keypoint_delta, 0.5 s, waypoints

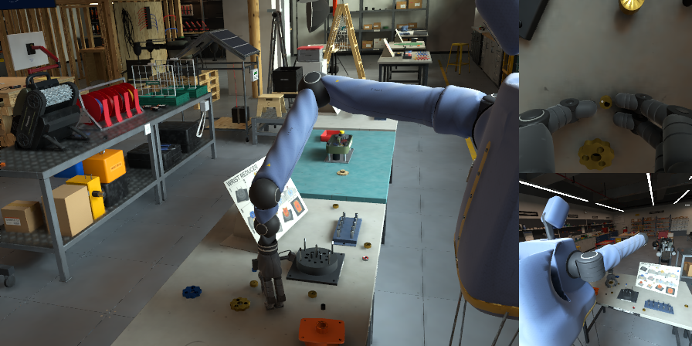R -8 869 1258, 0 100 0, 26 0 -97, 23, tips 0 -24 158, 15 22 160, -15 22 160. Base. Camera 871, -2 33 94, 100 5 0

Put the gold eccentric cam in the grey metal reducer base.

R500499500503499487496499515t500507500i500491500m500491500
